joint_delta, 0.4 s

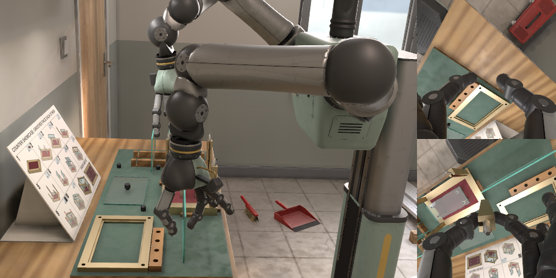R joints 129 1 -115 88 -71 50 109, 470 24 321, -19 -3 -98, 42 90 -11, 12, tips 0 -16 144, 23 78 145, 0 14 146, -23 78 145. L joints 128 65 -127 114 -82 13 -11, 457 386 218, 0 -1 -100, 82 57 0, 26, tips 0 23 145, 23 -102 129, 0 -21 146, -23 -99 132. Torso joints 791. Base. Camera 476 1161 656, -7 -95 -32, -100 6 5

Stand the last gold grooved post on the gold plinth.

R496530467482511514625488t500518492i500500500m500473486r500500500 Lt500500500i500500500m500499500r500496496 B500500500
